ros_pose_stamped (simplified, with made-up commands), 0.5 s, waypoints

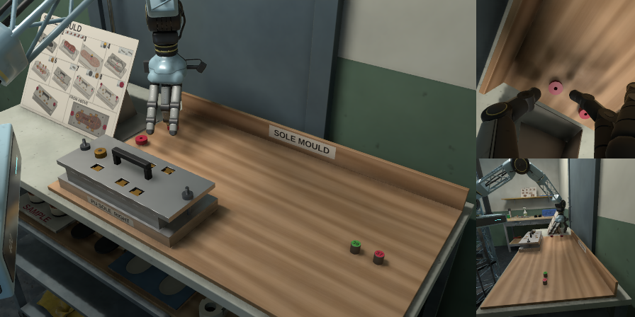R 528 596 69, 0 0 -100, -41 -91 0, 54, tips 0 -40 176, 30 125 157, 0 37 178, -30 125 157. Base. Camera 314 -640 729, 26 79 -55, 95 -32 0
pose: {position: {x: 0.5277, y: 0.5963, z: 0.0693}, orientation: {x: 0.978, y: -0.209, z: 0.001, w: 0.001}}
gripper: {position: 0.0537}
thumb: {thumb_x: 0.0000, thumb_y: -0.0401, thumb_z: 0.1757}
index: {index_x: 0.0303, index_y: 0.1249, index_z: 0.1567}
middle: {middle_x: 0.0000, middle_y: 0.0369, middle_z: 0.1783}
ring: {ring_x: -0.0303, ring_y: 0.1249, ring_z: 0.1568}
base: {forward: 0.0000, left: 0.0000, turn_left: 0.000}

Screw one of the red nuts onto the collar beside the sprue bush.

pose: {position: {x: 0.5266, y: 0.5960, z: 0.0381}, orientation: {x: 0.978, y: -0.210, z: 0.001, w: 0.001}}
gripper: {position: 0.0398}
thumb: {thumb_x: 0.0000, thumb_y: -0.0346, thumb_z: 0.1758}
index: {index_x: 0.0303, index_y: 0.1247, index_z: 0.1569}
middle: {middle_x: 0.0000, middle_y: 0.0280, middle_z: 0.1773}
ring: {ring_x: -0.0303, ring_y: 0.1239, ring_z: 0.1578}
base: {forward: -0.0001, left: 0.0000, turn_left: 0.000}
